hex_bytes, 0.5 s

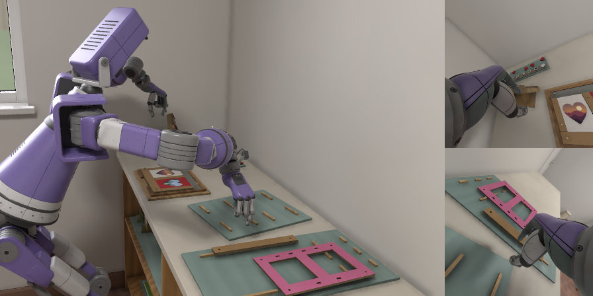R 83 581 1217, 0 100 1, 51 1 -86, 26, tips 15 18 124, 15 75 125, 6 44 74, -10 40 66. L -258 408 1839, 0 100 0, -76 0 -65, 20, tips 15 -22 124, 15 -72 125, 7 -44 74, -10 -40 66. Base. Camera 661, 1 29 96, 100 -4 0

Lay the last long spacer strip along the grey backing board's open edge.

820B327FA7F17FB9F6BA68008008008008008008017FF80D800800800800800800800800800C9F800800800800800800800800800800800800800800800
